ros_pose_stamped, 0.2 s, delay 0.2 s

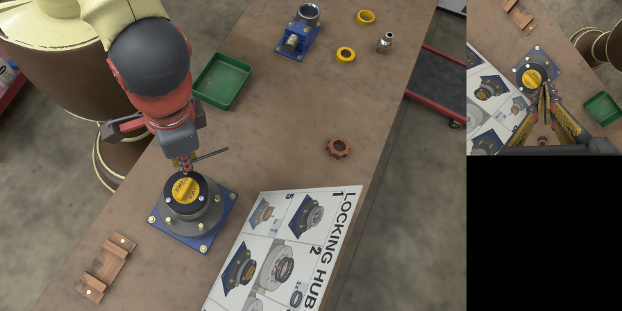R 474 -308 193, 0 -1 -100, -68 74 -1, 4. Camera 629 -487 726, -13 38 -91, 94 35 1
pose: {position: {x: 0.4737, y: -0.3080, z: 0.1932}, orientation: {x: 0.363, y: -0.932, z: 0.005, w: 0.000}}
gripper: {position: 0.0041}

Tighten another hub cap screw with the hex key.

pose: {position: {x: 0.4691, y: -0.3055, z: 0.1929}, orientation: {x: 0.737, y: -0.675, z: 0.007, w: 0.003}}
gripper: {position: 0.0000}
